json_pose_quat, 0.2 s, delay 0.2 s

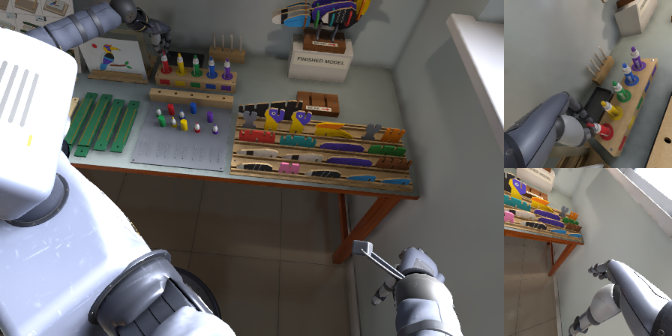R 437 -426 994, 0 0 -100, 100 0 0, 96, tips 15 -12 123, 21 106 124, 4 106 125, -13 107 122, -28 104 102. L 598 538 905, 0 2 -100, -99 -17 0, 0, tips 15 -36 125, 16 -58 126, 7 -44 69, -10 -40 61, -22 -40 55. Base. Camera 79 -320 1649, 44 34 -83, 69 -72 6
{"right": {"position": [0.437, -0.426, 0.994], "rotation": [0.001, -0.707, -0.708, 0.000], "gripper": 0.096, "thumb": [0.015, -0.012, 0.123], "index": [0.021, 0.106, 0.124], "middle": [0.004, 0.106, 0.125], "ring": [-0.013, 0.107, 0.122], "little": [-0.028, 0.104, 0.102]}, "left": {"position": [0.598, 0.538, 0.905], "rotation": [0.006, -0.763, 0.646, 0.005], "gripper": 0.000, "thumb": [0.015, -0.036, 0.125], "index": [0.016, -0.058, 0.126], "middle": [0.007, -0.044, 0.069], "ring": [-0.010, -0.040, 0.061], "little": [-0.022, -0.040, 0.055]}, "base": [0.000, 0.000, 0.000]}

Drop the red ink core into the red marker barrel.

{"right": {"position": [0.436, -0.427, 0.994]}, "left": {"position": [0.599, 0.538, 0.905], "rotation": [0.007, -0.763, 0.646, 0.005], "gripper": 0.007, "thumb": [0.015, -0.030, 0.125], "index": [0.015, -0.063, 0.126], "ring": [-0.010, -0.040, 0.062], "little": [-0.022, -0.040, 0.056]}}
